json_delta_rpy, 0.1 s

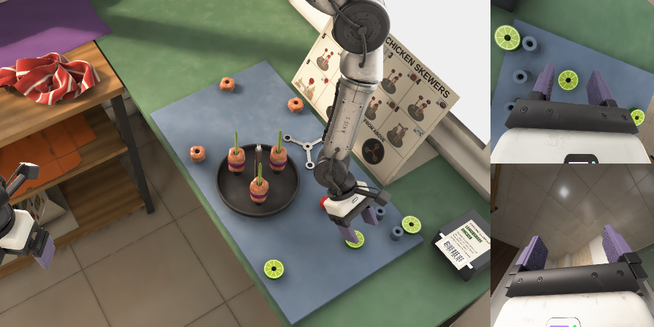R 598 19 396, 0 0 -100, 0 100 0, 94. L 320 625 86, 42 49 -77, 76 -64 0, 56. Base. Camera 917 436 1219, -54 -7 -84, -13 99 0

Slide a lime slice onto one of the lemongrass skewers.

{"left": {"position": {"x": 0.2, "y": -0.7, "z": -5.5}}}
